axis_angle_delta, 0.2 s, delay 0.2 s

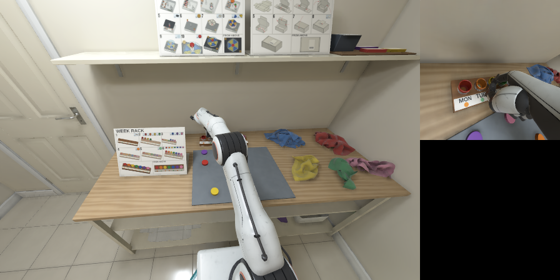R 835 70 49, -10 11 -99, 65 -75 -15, 0, tips 46 111 134, 41 156 172, 8 57 91, -14 54 84, -31 53 77. Base. Camera 28 149 736, 77 -7 -63, -9 -100 0

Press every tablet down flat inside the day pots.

position: 0.0 0.1 -0.3; thumb: 0.1 -0.1 0.0; index: 0.0 0.1 0.0; middle: 0.0 0.0 0.0; ring: 0.0 0.0 0.0; little: 0.1 0.0 0.1
